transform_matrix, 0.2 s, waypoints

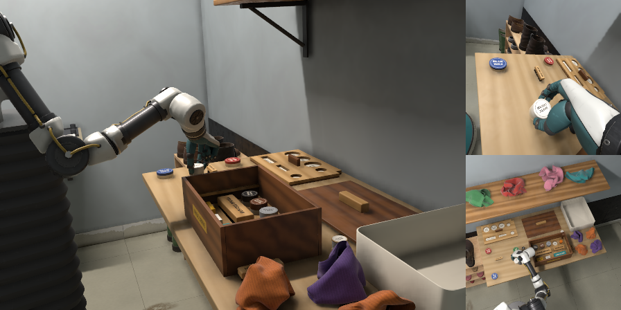R 491 -248 83, -11 17 -98, 85 53 0, 37, tips 15 20 124, 24 71 125, 6 72 125, -10 40 60, -21 40 54. Base. Camera -71 -1401 476, 49 83 -27, 85 -52 -6
matrix: -0.516 0.850 -0.109 0.491 0.832 0.528 0.172 -0.248 0.203 -0.002 -0.979 0.083; gripper: 0.037; thumb: 0.015 0.020 0.124; index: 0.024 0.071 0.125; middle: 0.006 0.072 0.125; ring: -0.010 0.040 0.060; little: -0.021 0.040 0.054
base: 0.000 0.000 0.000

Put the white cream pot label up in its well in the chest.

matrix: -0.448 0.889 -0.096 0.491 0.870 0.458 0.181 -0.266 0.205 -0.002 -0.979 0.129; gripper: 0.022; thumb: 0.016 0.034 0.122; index: 0.023 0.063 0.124; middle: 0.006 0.066 0.123; ring: -0.010 0.041 0.057; little: -0.021 0.040 0.053
